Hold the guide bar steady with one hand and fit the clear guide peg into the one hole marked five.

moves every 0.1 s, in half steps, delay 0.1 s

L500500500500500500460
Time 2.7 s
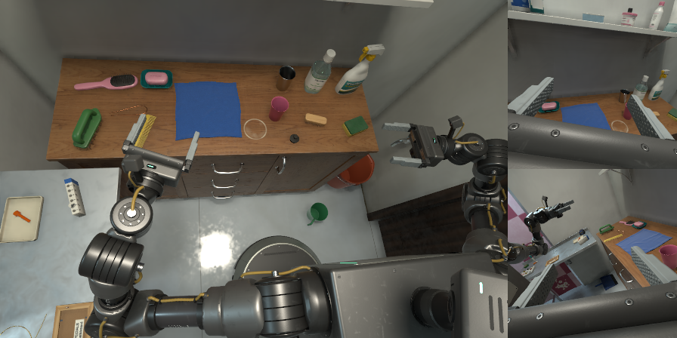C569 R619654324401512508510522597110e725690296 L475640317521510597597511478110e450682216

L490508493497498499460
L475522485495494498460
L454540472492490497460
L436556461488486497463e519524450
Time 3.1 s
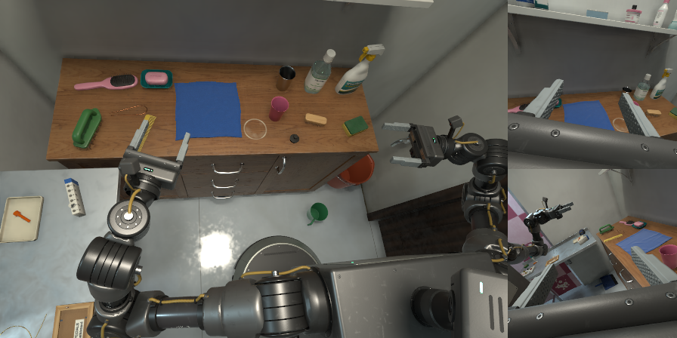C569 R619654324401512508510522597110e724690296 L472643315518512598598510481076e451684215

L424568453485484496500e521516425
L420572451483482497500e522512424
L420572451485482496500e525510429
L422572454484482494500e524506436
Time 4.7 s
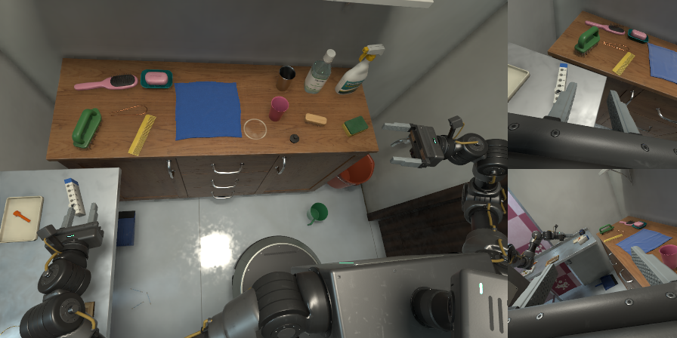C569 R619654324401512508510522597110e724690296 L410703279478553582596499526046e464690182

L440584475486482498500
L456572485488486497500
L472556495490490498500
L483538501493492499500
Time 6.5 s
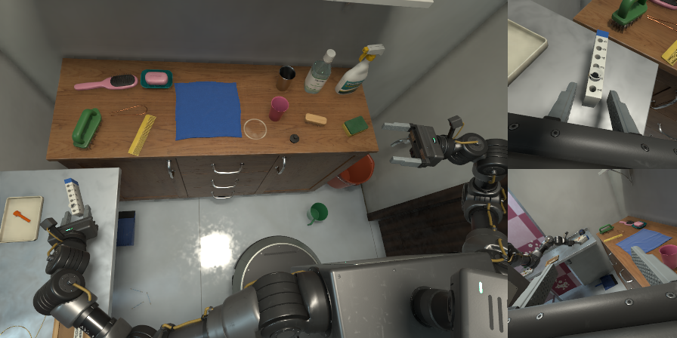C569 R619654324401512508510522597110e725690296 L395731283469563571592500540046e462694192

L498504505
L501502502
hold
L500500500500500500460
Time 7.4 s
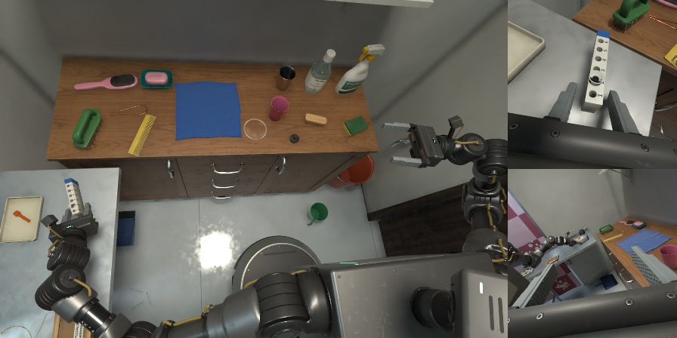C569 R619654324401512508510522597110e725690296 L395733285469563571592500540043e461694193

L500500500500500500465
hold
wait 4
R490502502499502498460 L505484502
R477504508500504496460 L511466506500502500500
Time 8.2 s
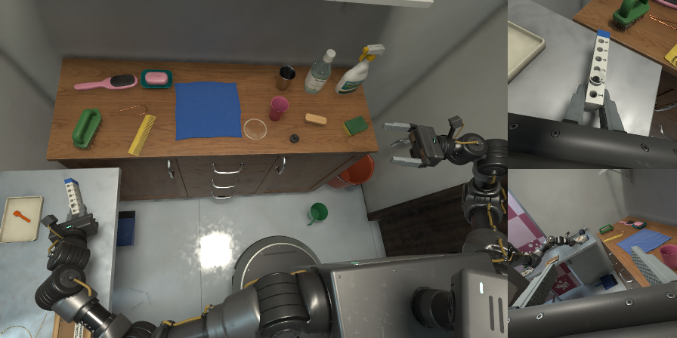C569 R619654324401512508510522597110e724690296 L395733285469563571592500540020e461694193

R464508512500506491460 L531446515500508500500
R455510516499508489500 L553440524500514500500
R449510519499510487460 L576440536500520500500
R449512519499510487460 L587450542502524499500
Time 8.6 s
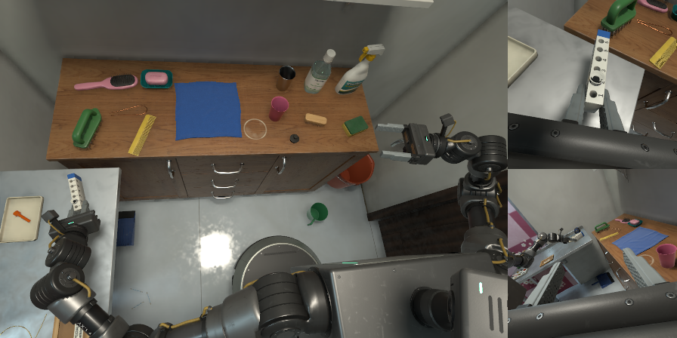C569 R612655326402517511515522596081e719688302 L401724287473563572594500535020e460691192

R451512518500510487463 L593460545502528499500
R451512518500510487500 L595468545502528499500e494500511
R451512518499510489500 L598474546500526500500
R449512519499510489500 L599478547502526499500
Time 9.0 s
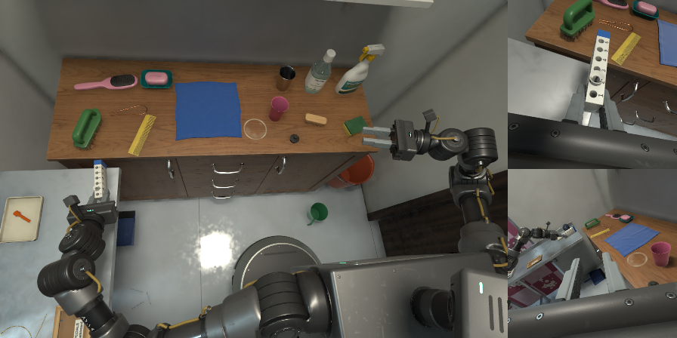C569 R602658330405526518523520595029e709684312 L419715296485563576598500519020e458689193

R449512519499510487500e453466537 L601480548502528499500
R451512518500510487500e461456535 L601482548502528499500
R452514520499510487500e459460532 L601484548500526500500
R451514518499510489500e447468529 L601486548500526500500
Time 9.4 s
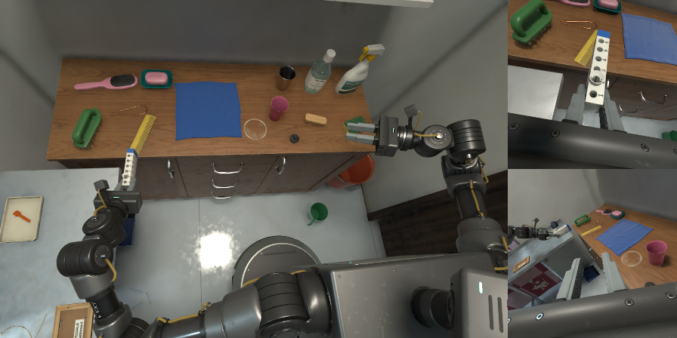C569 R591660334409533524531519593029e699678319 L438712305499563577600500501020e456688197

R451514518499510487500e452464529 L602488550502528499500
R452516520500510487500e457456526 L599490549502526499500
R452516520500510487500e456458524 L599490549502526499500
R453516517499508489500e456458520 L600490551502526499500
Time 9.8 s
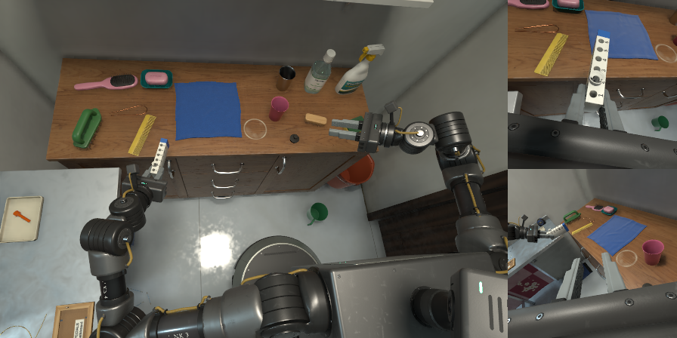C569 R581664338414541530539516591029e690670325 L459710315513564576599500483020e453685204

R454516519499508489500e455456518 L601490553502528499500
R455518521499510487500e450460516 L600492551502526499500e482478567
R454518519499510487500 L602492550502526499500e490486575
R454520519499510487500 L602494550502526499500e501504583
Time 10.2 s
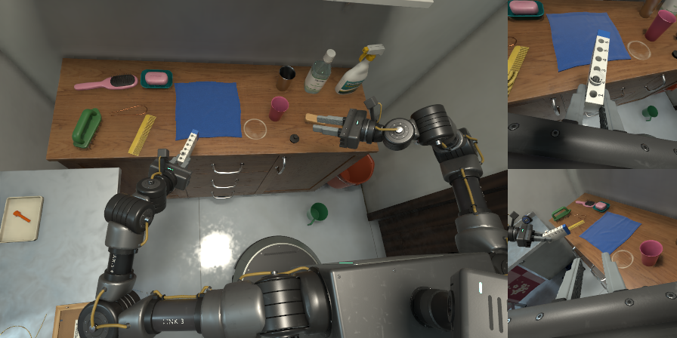C569 R571667342419548534546513588029e680662329 L479709325526564573594500466020e448679217

R454520519499510489500 L601494553502526499500e513524595
R454522519501510488500e443468506 L601496553501526497500
R456524520501510488500e452458506 L602496555501528497500
R458522519499510489500 L601496553502526499500
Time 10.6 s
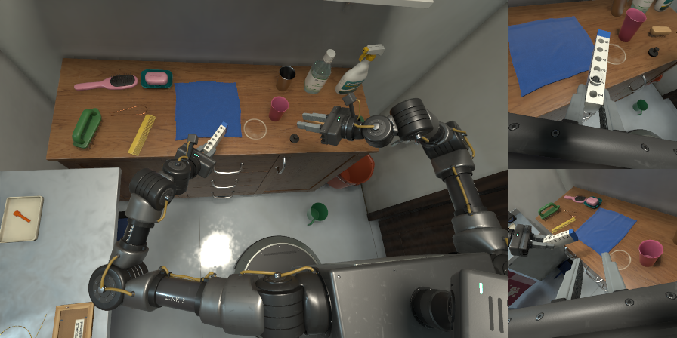C569 R561672346426555539552510585029e668657330 L499708335539563567586500450020e450683235

R461526520499510487500 L603496552502526499500
R461528520499508487500 L604494554500526500500e545514603
R461532520500508487500 L604496554500526500500e546502600
R465534520499510489500 L598498552502524499500e549500592
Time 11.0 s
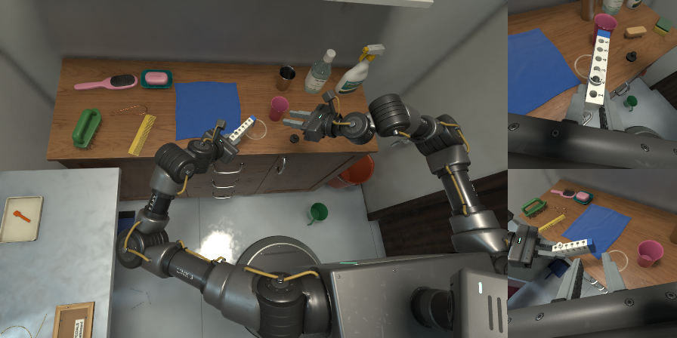C569 R554676350433560543558506581029e657651330 L517708345550563560577500436020e459689257

R471532518500510491500 L589500545502522499500e546500578
R480528514500508491500 L572498537502518499500e533488562
R488520508 L549498526500512500500e522486543
R494514505500502496500 L531498515500508500500
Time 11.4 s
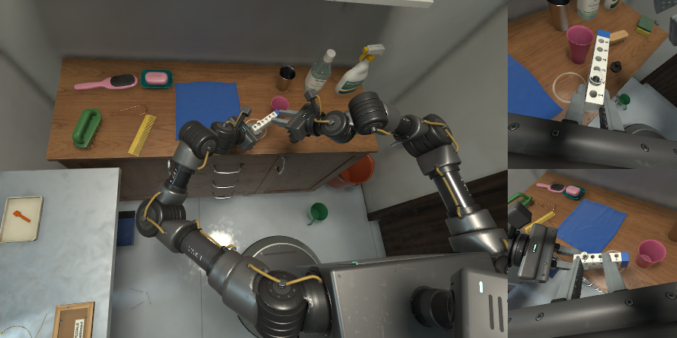C569 R547683354441566547563501577029e647651329 L538708356559563550564500423020e468688273

L516498506
hold
hold
R500500500
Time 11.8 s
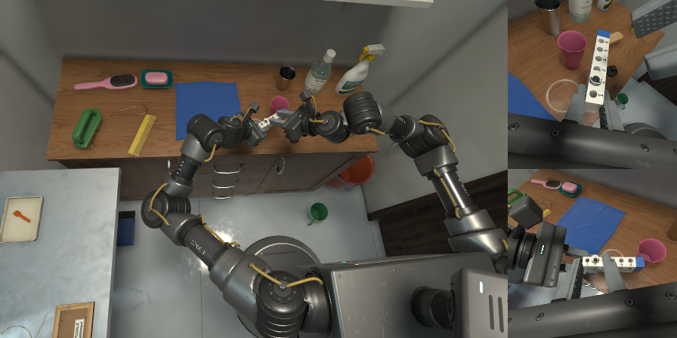C569 R546685355443567548564500577029e645651329 L542708358561563547561500421020e470687277

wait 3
R496508502
R490520507
R484534514
R480542518
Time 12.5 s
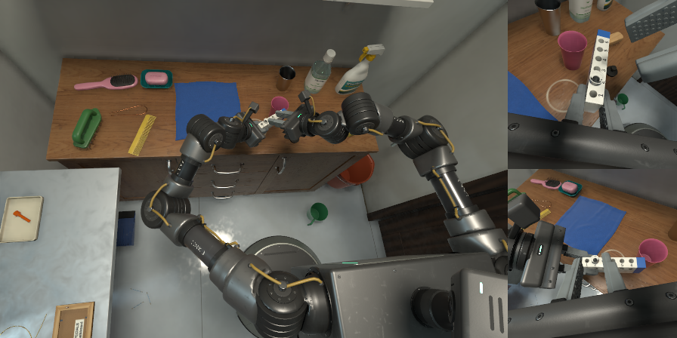C569 R545687356443567548564500577029e645652328 L542708358561563548561500421020e470687277

R481542517
R483536512
R491524509
R494514505
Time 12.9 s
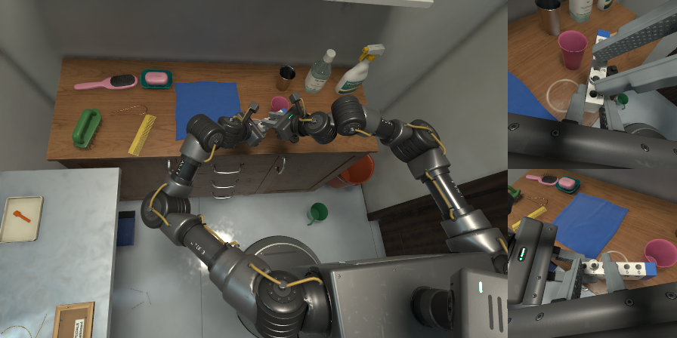C569 R541695359443567547564500577029e642657327 L542708358561563547561500421020e470687277

hold
hold
hold
R500500500500500500471
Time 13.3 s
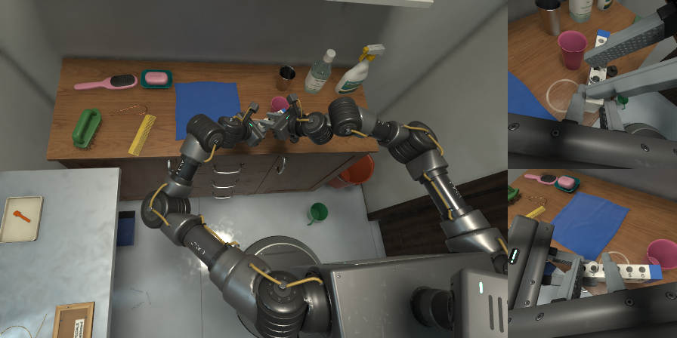C569 R540697360443567548564500577029e642658327 L542708358561563548561500421020e470687277

hold
hold
L500498500502500499500
hold
hold
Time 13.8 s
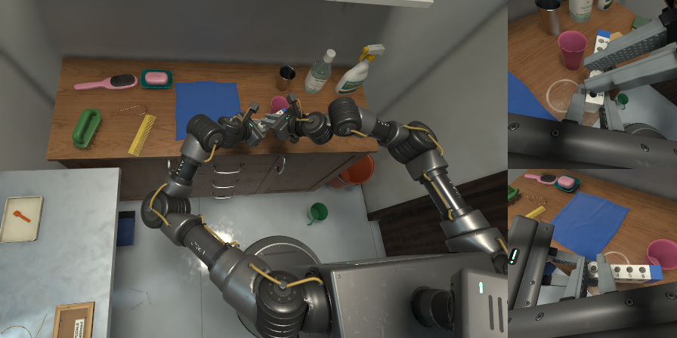C569 R540697360443567548564500577015e642658327 L542708358561563548561500421020e470687277

R502490499
R502478499
R502466499
R502458499 L499500498
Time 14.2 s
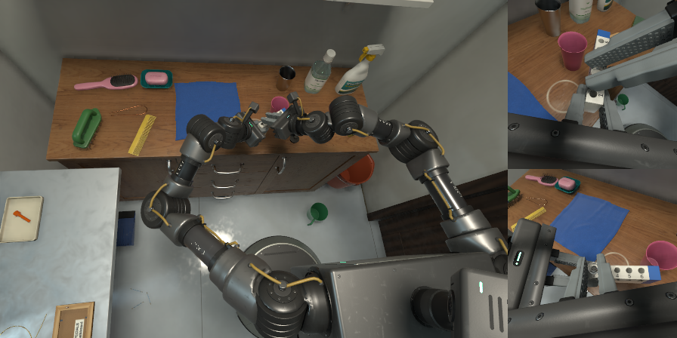C569 R540695360443567548564500577015e642657327 L542708358561563548561500421020e470687277

R502456499
R500460500
R500472500
R503480501
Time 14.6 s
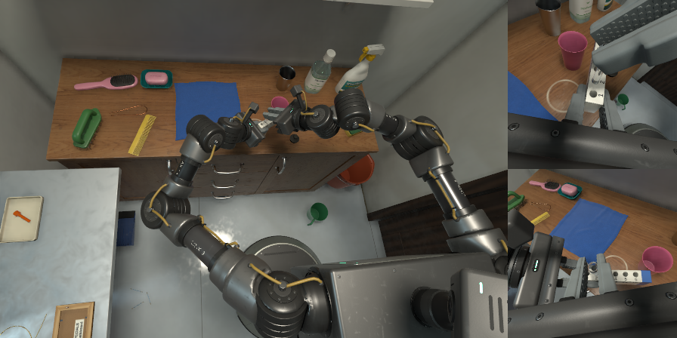C569 R540687360443567548564500577015e641652327 L542708358561563548561500421020e470687277

R511488506
R523492516
R537498529
R547504536
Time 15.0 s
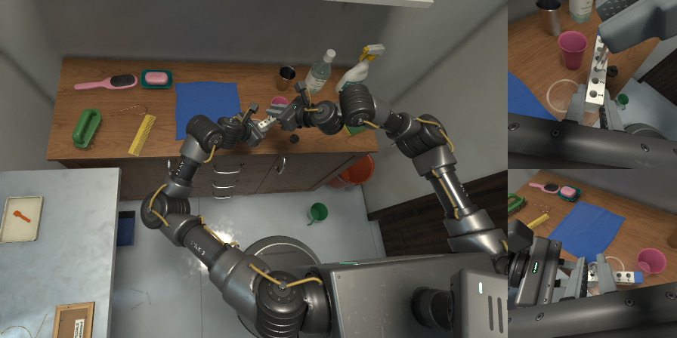C569 R543685362443567548564500577015e642650328 L542708358561563548561500421020e470687277

R540506530
R527506521
R512504508
hold
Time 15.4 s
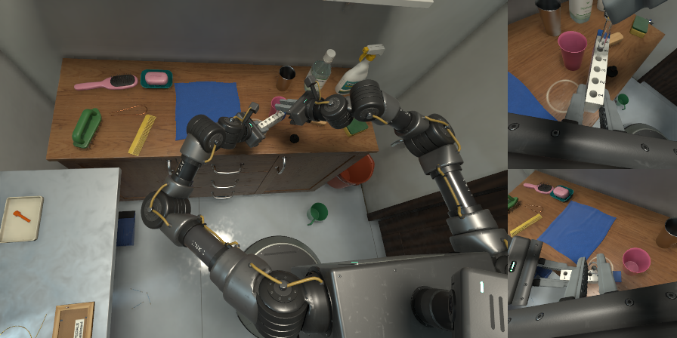C569 R550686367443567547564500577015e650651329 L542708358561563548561500421020e470687277

hold
hold
hold
R500502500500500500507
R498504501499500498500
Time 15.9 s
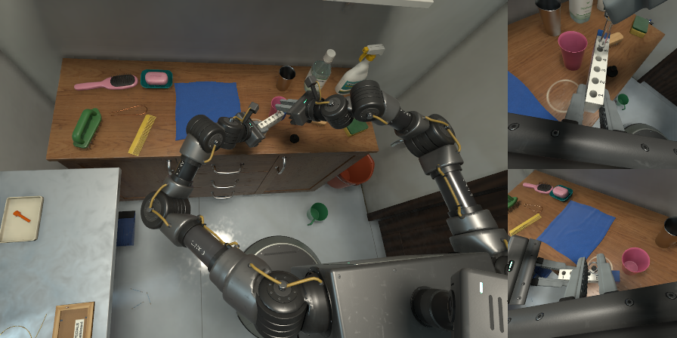C569 R550686368443567548564500577015e650651330 L542708358561563548561500421020e470687277

R498508501
R498508501
R500512500
R502512499
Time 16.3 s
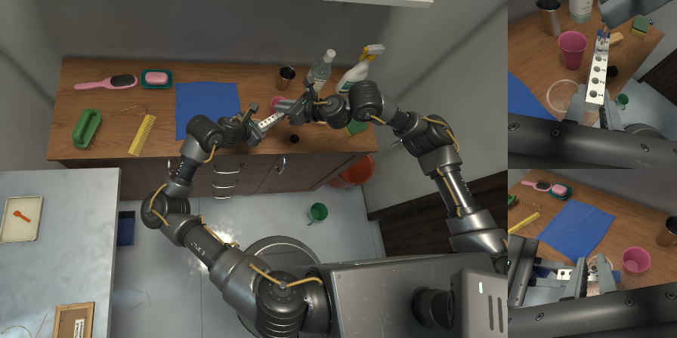C569 R550687368444568547564500577016e650652329 L542708358561563548561500421020e470687277

R502512499
R502510499
R500510500
R500512500
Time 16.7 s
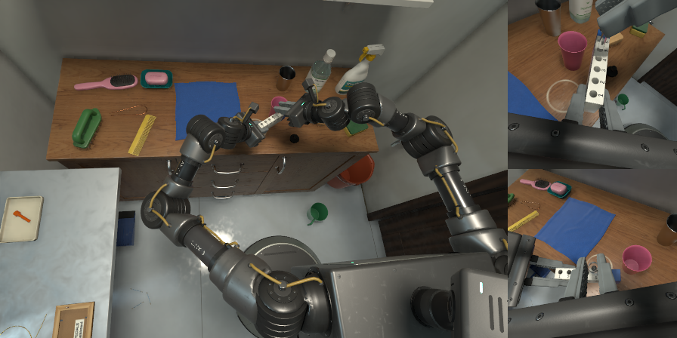C569 R550690368444568547564499577016e650653329 L542708358561563548561500421020e470687277

R500512500
R502512499
R502512499
R502512499
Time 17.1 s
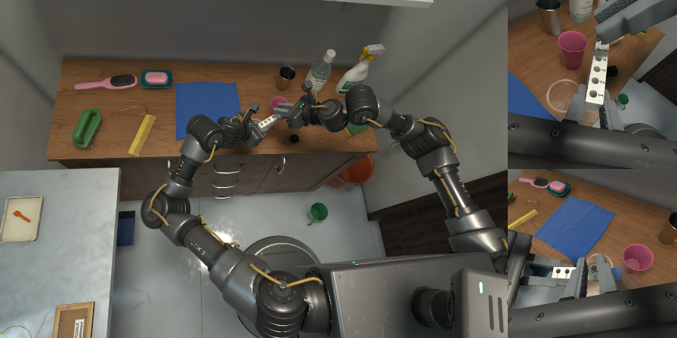C569 R550693368444568547564500577016e650655329 L542708358561563548561500421020e470687277

R500512500
R500512500
R500512500
R502512499
